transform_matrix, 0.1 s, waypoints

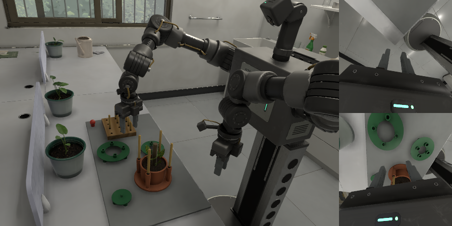R 586 -190 191, 0 0 -100, -90 -44 0, 56. L 391 200 247, 0 0 -100, -87 -50 0, 30. Base. Camera 814 666 773, -38 -78 -49, -92 39 8
right matrix: 0.440 -0.898 -0.003 0.586 -0.898 -0.440 0.003 -0.190 -0.004 0.002 -1.000 0.191; gripper: 0.056
left matrix: 0.501 -0.865 -0.002 0.391 -0.865 -0.501 0.000 0.200 -0.001 0.002 -1.000 0.247; gripper: 0.030
base: 0.000 0.000 0.000

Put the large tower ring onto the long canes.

right matrix: 0.603 -0.798 -0.001 0.596 -0.798 -0.603 0.001 -0.263 -0.002 0.000 -1.000 0.134
left matrix: 0.501 -0.865 -0.002 0.390 -0.865 -0.501 0.000 0.200 -0.001 0.002 -1.000 0.247
base: 0.001 0.000 0.000
